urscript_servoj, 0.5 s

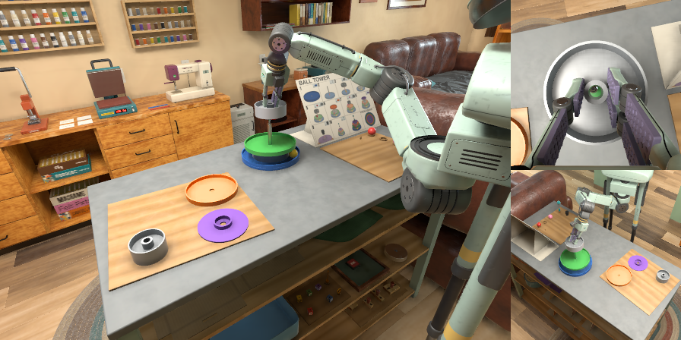R joints 61 114 -70 82 89 -98 -123, 808 -188 234, 38 -25 -89, -55 -83 0, 27. Torso joints 592. Base. Camera 203 660 521, 56 -68 -48, -79 -61 -6
servoj([1.0562, 1.9918, -1.2189, 1.4323, 1.5474, -1.7156, -2.1382])
rq_move(199)
set_torso([0.592])
set_base([0.000, 0.000, 0.0000])

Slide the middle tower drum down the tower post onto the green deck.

servoj([1.0565, 1.9667, -1.2297, 1.4536, 1.5280, -1.6943, -2.1345])
rq_move(255)
